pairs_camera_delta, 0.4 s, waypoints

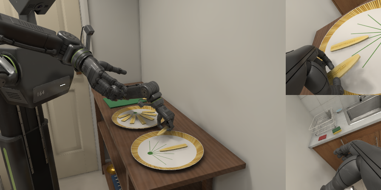R -53 -39 642, 90 33 29, 7 55 -83, 81, tips 13 -10 103, 18 89 104, 3 90 105, -11 90 102, -24 88 86. L 104 163 1081, 3 94 34, -77 -19 61, 11, tips 14 -22 91, 15 -54 92, 5 -38 54, -8 -35 48, -18 -35 44. Base. Camera 1379, -3 -94 -33

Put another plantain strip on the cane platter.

R: position x=+0 y=+0 z=+0 rotation rx=+0.0 ry=+0.0 rz=-0.1 | L: position x=+2 y=+42 z=-48 rotation rx=-0.4 ry=+7.9 rz=+2.5 grip=-11 thumb thumb_x=+0 thumb_y=-3 thumb_z=-2 index index_x=+0 index_y=+6 index_z=-2 middle middle_x=+0 middle_y=+0 middle_z=+0 ring ring_x=+0 ring_y=+1 ring_z=+0 little little_x=+0 little_y=+0 little_z=+0 | base forward=+0 left=+0 turn_left=+0.0
